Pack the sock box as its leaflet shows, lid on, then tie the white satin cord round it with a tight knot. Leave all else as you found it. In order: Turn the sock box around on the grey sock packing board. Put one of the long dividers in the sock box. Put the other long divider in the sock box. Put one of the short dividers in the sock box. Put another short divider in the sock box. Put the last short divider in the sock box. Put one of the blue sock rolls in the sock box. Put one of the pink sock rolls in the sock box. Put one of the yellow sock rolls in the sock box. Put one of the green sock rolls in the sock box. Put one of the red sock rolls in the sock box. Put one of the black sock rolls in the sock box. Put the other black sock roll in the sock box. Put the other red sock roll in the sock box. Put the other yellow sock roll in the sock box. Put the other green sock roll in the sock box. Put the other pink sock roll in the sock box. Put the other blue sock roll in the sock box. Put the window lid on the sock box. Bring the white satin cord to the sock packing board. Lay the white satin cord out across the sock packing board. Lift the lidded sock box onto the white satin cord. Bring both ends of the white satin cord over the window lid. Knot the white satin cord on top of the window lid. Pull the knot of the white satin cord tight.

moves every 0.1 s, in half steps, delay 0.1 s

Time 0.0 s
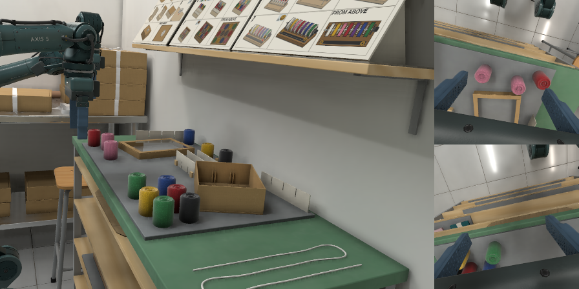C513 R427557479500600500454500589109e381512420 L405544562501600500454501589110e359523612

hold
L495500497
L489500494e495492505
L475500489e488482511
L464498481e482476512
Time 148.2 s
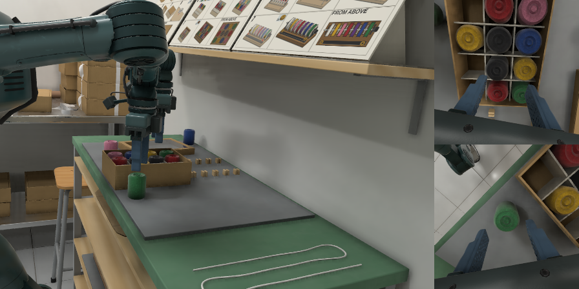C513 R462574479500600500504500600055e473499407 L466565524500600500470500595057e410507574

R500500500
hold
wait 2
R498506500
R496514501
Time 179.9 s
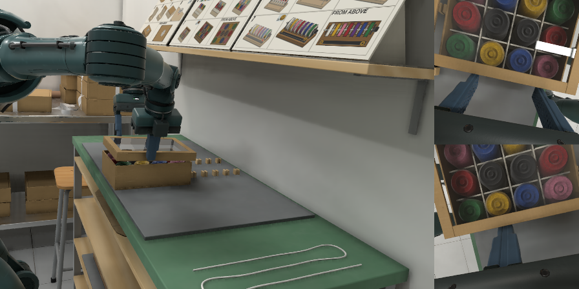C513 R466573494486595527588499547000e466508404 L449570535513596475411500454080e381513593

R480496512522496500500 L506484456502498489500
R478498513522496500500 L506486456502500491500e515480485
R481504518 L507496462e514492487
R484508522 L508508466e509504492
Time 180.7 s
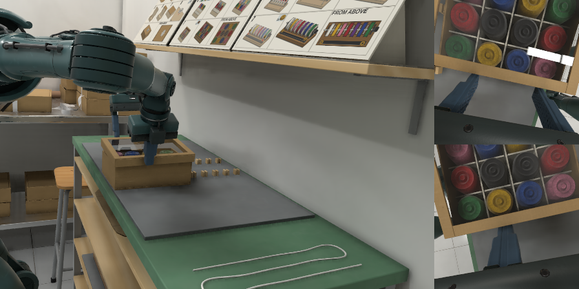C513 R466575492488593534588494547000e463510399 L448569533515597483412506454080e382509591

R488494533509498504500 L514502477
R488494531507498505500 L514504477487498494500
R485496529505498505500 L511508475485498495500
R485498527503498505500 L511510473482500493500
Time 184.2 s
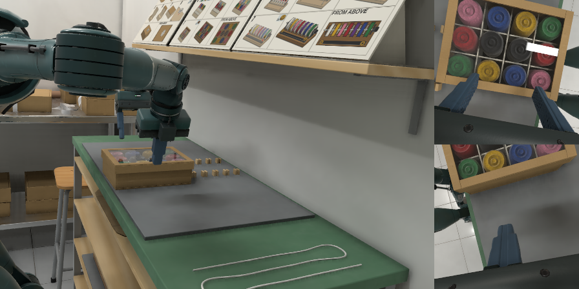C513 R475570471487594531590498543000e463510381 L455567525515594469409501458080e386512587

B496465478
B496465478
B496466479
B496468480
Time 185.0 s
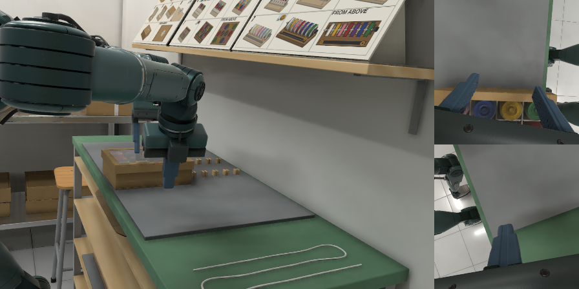C513 R485570435490594533594498533000e463510349 L471567491512594468405501468080e408512561

B499493495
B500497498
B500495497
B501488493
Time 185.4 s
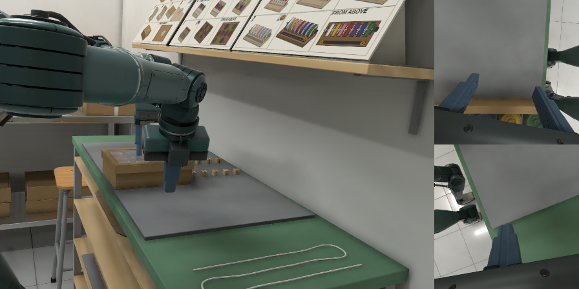C513 R486570431491594533595498532000e463510343 L473567488512594468405501470080e412512557

L502500498 B501481488
B502475485
B502471483
B502468481
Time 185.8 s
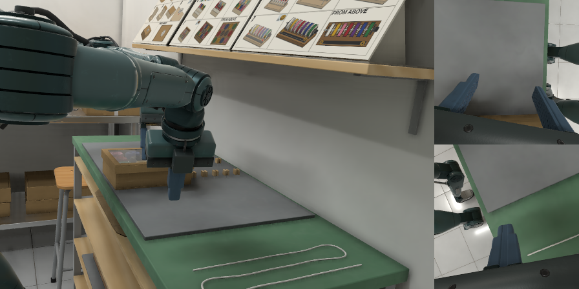C513 R490570420492594533596498528000e464510335 L479567477510594467404501473080e419512550

B502466479
B502465478
B502465478
B501466479
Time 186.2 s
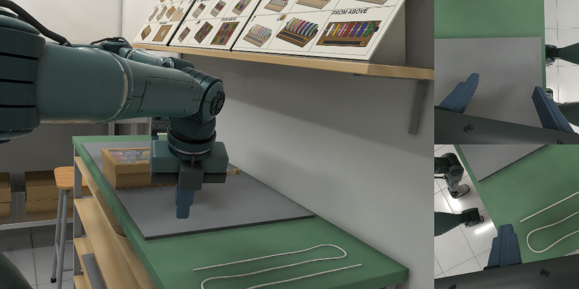C513 R496570400494594533597498522000e464510317 L488567457508594467402501479080e433512534

B501468480
B501472483
B502477486
B502483489
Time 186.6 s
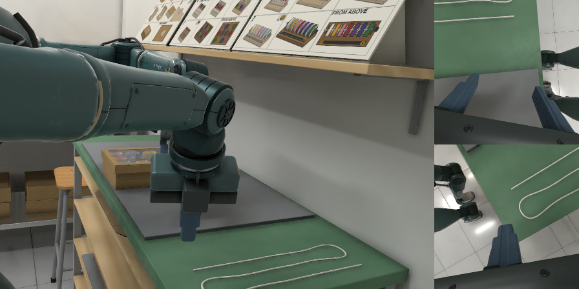C513 R500570380496594534599498516000e463510297 L495567438506594467401501485080e446512516

B501489492
B500495496
hold
hold
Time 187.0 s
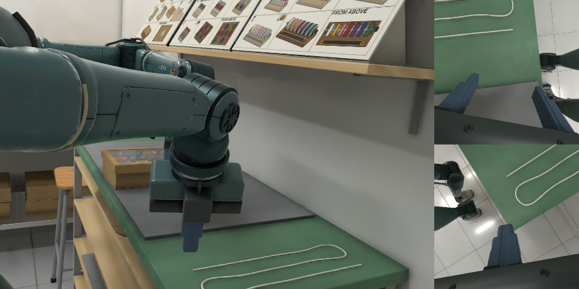C513 R500570376496594534599498515000e462510293 L497567433506594466401501487080e449512512

hold
hold
R500496498498496498514 L502502498500494502500
R500492498495488497511 L503504493503486504493
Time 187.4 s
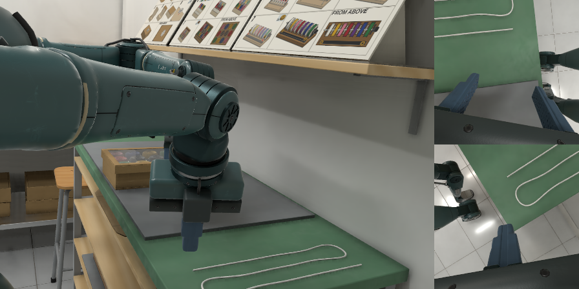C513 R500570376496594533599498516002e462510293 L497567433506594466401501485080e449512512

R501488496491480494500 L506508489503478505500
R500484492486474491509 L507510486504470509492
R500480492484470491500 L507512484504466511500
R502478491484470491510 L509510484506466509495
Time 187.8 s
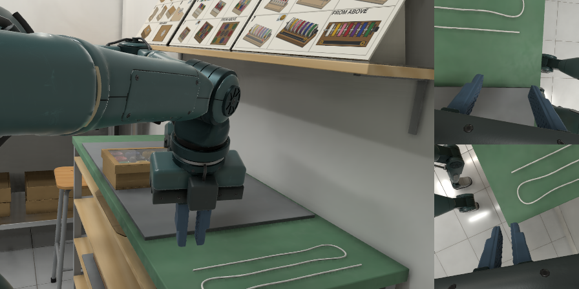C513 R501566374497597524594495534020e465508295 L498569430506595470406495465067e452512508

R502480491486470491500 L509512482506466509500
R500480490486468493500 L507512484504464509495
R500480492485468495500 L507510484504464509500
R500478492483468495500 L507510482504466509495
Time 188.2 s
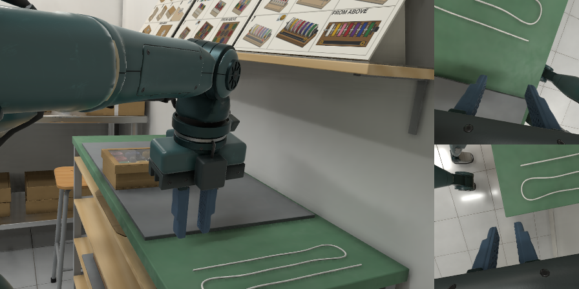C513 R501562372498599513583495555023e468506297 L500571427507597475419491442057e455511503

R502480491485468495500 L507512482504466511500
R502480491485470495500 L507512482506464511494
R501484494489478496500 L507512484506464509500
R501490496493486497500e503486505 L509510484504466509500
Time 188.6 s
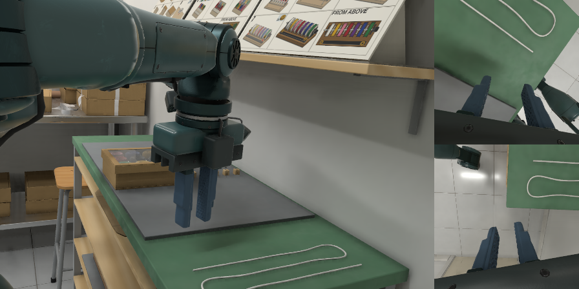C513 R501558371500600502571499571023e470504300 L501574424505598480436488424046e457511498

R500496498496492501500 L507510484504466509500
L507512482505464507500
R500500500500500500500 L509512482507464505500
L509510484507464505497
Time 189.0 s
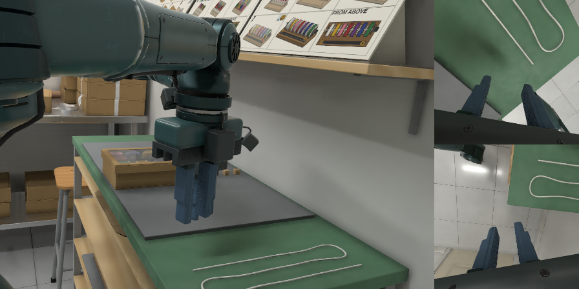C513 R501557370499600500567500574023e471502301 L503576420503599484459487410046e460511491

L507510484505464503500
L507512484505464503500
L509512482505464503500
L509510482507464505500
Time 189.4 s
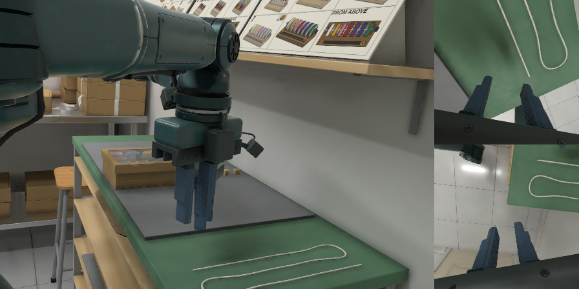C513 R501557370500600500567500574023e471502301 L505579417504599489485490402043e461511485

L507510482507464505500
L507512484505464503500
L507512484505464503500
L507510484507464503500
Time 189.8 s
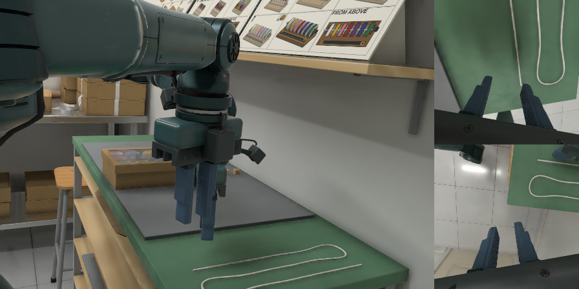C513 R501557370500600500567500574023e471502301 L507581413503600494512494401043e463512477

L507510482507466505500
L507510484505468505500
L506508487503474504500
L502506491502482502500
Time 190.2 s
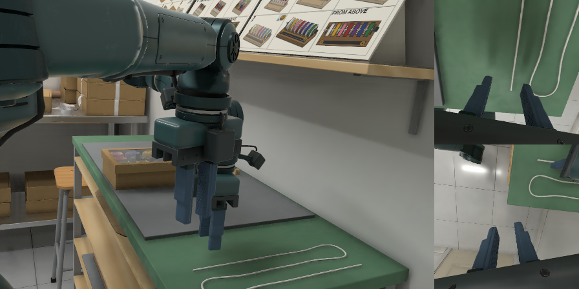C513 R501557370500600500567500574023e471502301 L508583409500600499536499407043e463513470

hold
hold
hold
hold
L499512496500498500497
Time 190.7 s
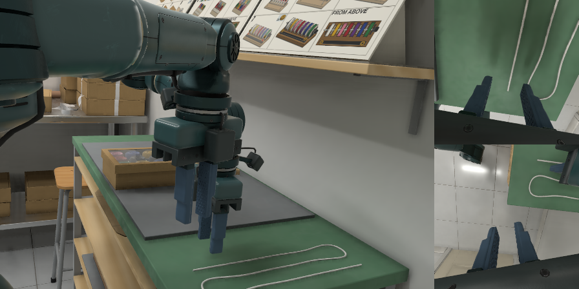C513 R501557370500600500567500574023e471502301 L508584409500600500542500409043e463514467

L499526494500496500500
L498536492502496498497
L498540492502496498500
L499534494500498500497
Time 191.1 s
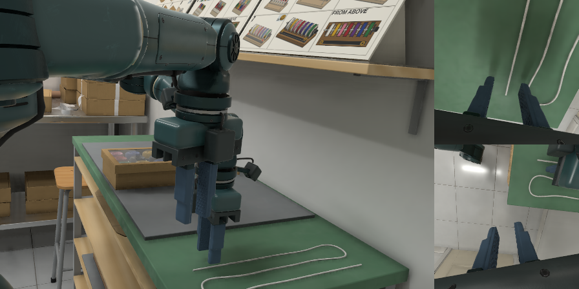C513 R501557370500600500567500574023e471502301 L508591407501600501544500410037e463518465

L500524498
L500512500500500500497
hold
L500500500500500500497
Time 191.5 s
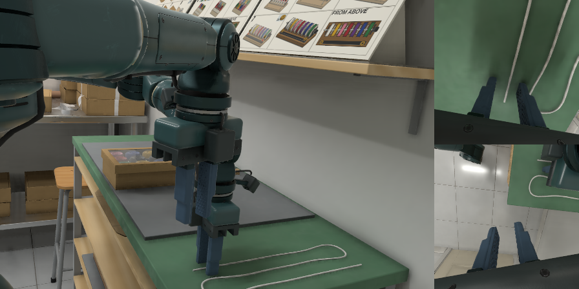C513 R501557370500600500567500574023e471502301 L508594407500600500545500410031e463520464

hold
L500500500500500500497
hold
L500500500500500500497
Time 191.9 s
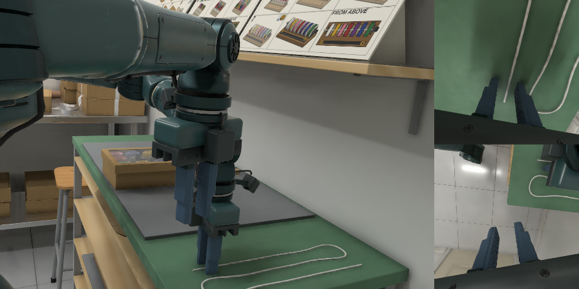C513 R501557370500600500567500574023e471502301 L508594407500600500545500410025e463520464

hold
L500500500500500500497
hold
L500500500500500500497
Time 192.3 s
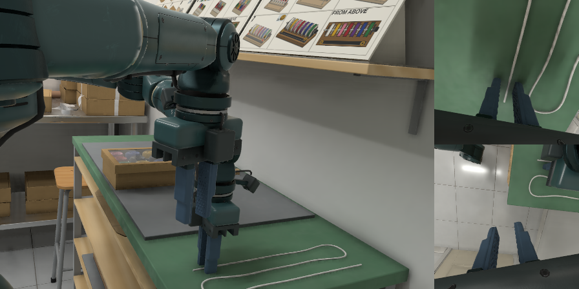C513 R501557370500600500567500574023e471502301 L508594407500600500545500410019e463520464

hold
L500500500500500500497
hold
L500500500500500500497
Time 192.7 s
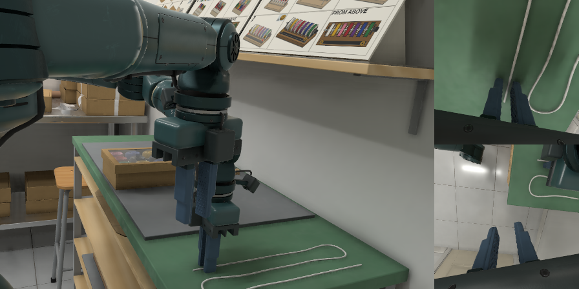C513 R501557370500600500567500574023e471502301 L508594407500600500545500410013e463520464

hold
L500500500500500500497
hold
L500500500500500500497
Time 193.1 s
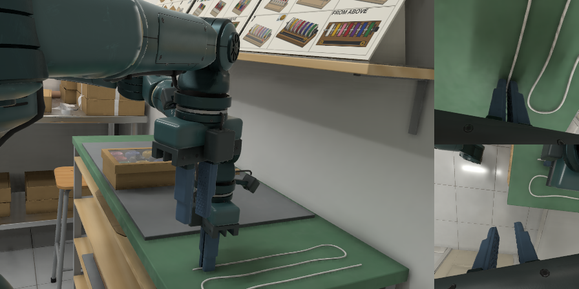C513 R501557370500600500567500574023e471502301 L508594407500600500545500410004e463520464

hold
hold
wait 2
L501488506500500500508
L501474514
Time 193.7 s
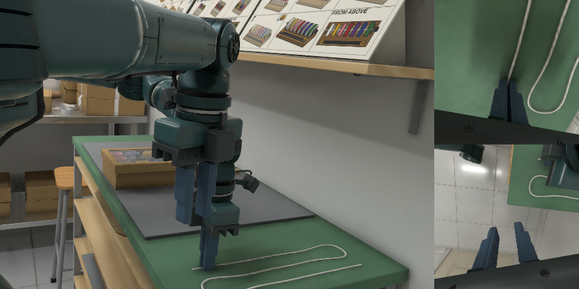C513 R501557370500600500567500574023e471502301 L508594407500600500544500410002e463520464

L502452528
L502438542500502500500e499454545
L505450554504516497500e499458545
L508474560507530496500e494472544
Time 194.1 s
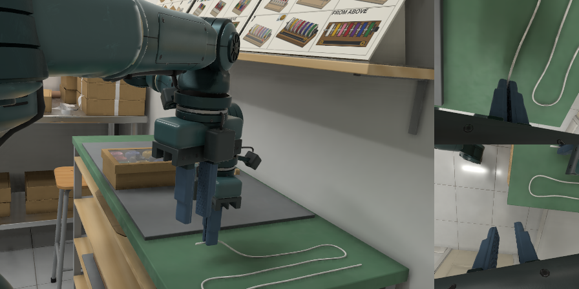C513 R501557370500600500567500574023e471502301 L508582416502600501540500408003e463511473

L511490565507536496500
L514494571507536496500
L514496571509536496500
L514496571509536494500
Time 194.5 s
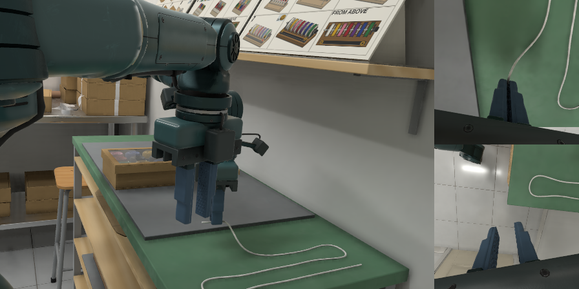C513 R501557370500600500567500574023e471502301 L511581428505600506518505402003e462509481

L514498571509536494500
L514498571507536496500
L514496571507536496500
L512496571509536494500
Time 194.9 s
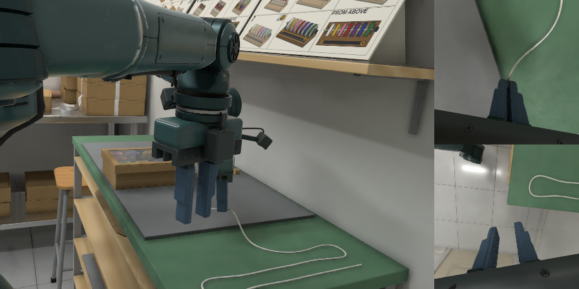C513 R501557370500600500567500574023e471502301 L514580445512599510488511401003e459506493

L510498569509536494500
L510498569507536496500
L508498570507536496500
L504498571509536494500
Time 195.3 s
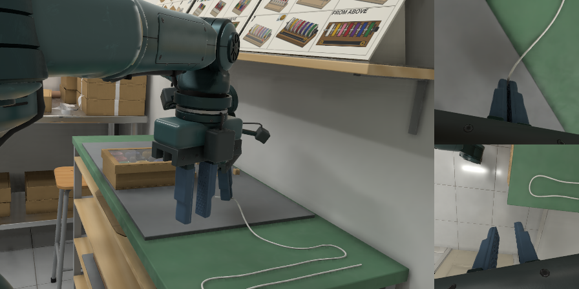C513 R501557370500600500567500574023e471502301 L516579459518598512466517408003e455505501

L500500573509536496500
L498500580510534498500
L492502591510532498500
L484504603510532500500e449492561
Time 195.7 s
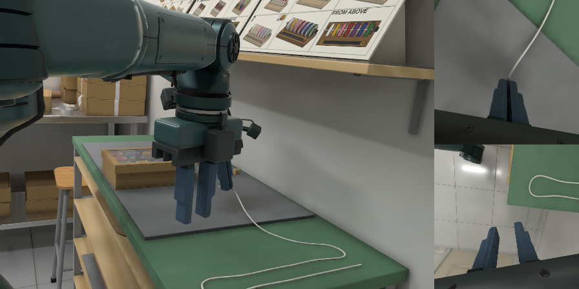C513 R501557370500600500567500574023e471502301 L516579478524596514441526423003e446504515

L477504609510534500500e445492560
L474504607510534500500
L470506606512532500500
L466506605512530500500
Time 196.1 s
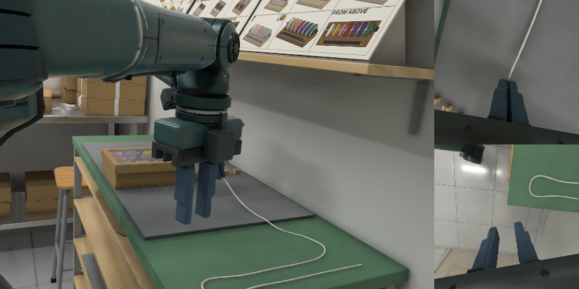C513 R501557370500600500567500574023e471502301 L510580501528595515425532442003e433503528

L463506601510526500500
L461504602508520500500
L457504600504512501500e432502536
L454502599
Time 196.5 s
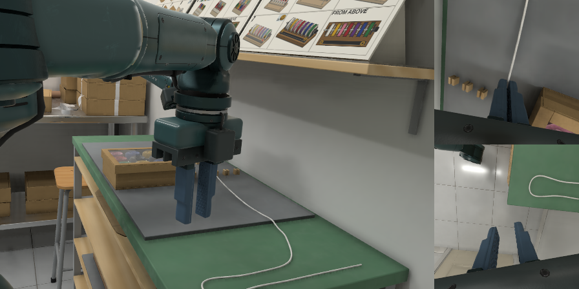C513 R501557370500600500567500574023e471502301 L502581523531594516417535456003e418505537

L452502597
L450502598
L448502598
L448502598
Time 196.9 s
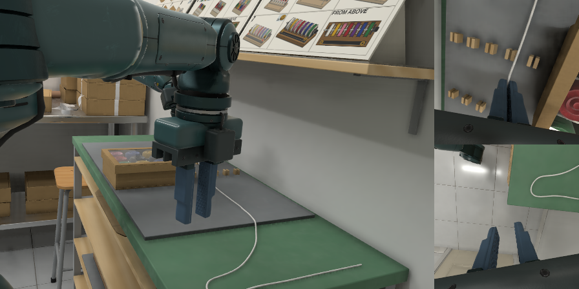C513 R501557370500600500567500574023e471502301 L492582544531594516417535457003e403507543

L448502596e447504511
L448502598e451506508
L450502596e458512506
L449506594e462512503
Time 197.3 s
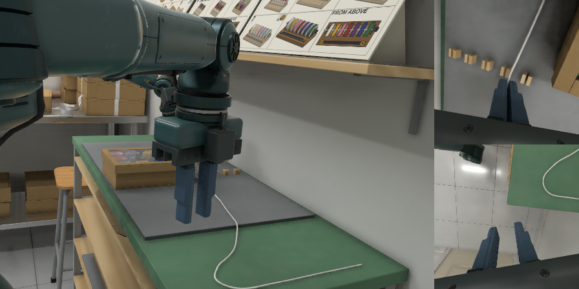C513 R501557370500600500567500574023e471502301 L482582562531594516417535456003e395508544

L453510581500500502500
L458514567499500504500
L462518554496500509500
L464522546496498511500
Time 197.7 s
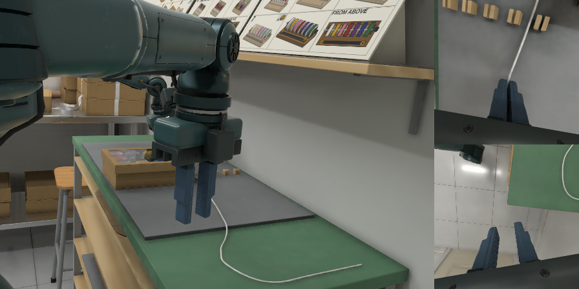C513 R501557370500600500567500574023e471502301 L472584579529595515416532456003e389511545

L472520536498498509500
L480516524497500505521
L490508512
hold
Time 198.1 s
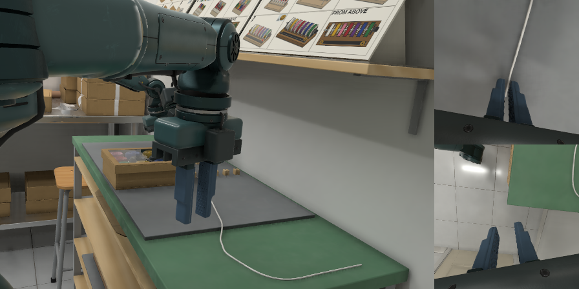C513 R501557370500600500567500574023e471502301 L467589586524596512415526455017e391512545

hold
hold
hold
L500490500
L500480500
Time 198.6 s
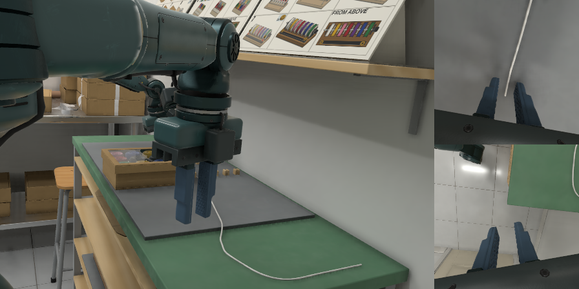C513 R501557370500600500567500574023e471502301 L467588586524596512415527455024e391512545

L500466500
L500458500
L500462500
L500474500
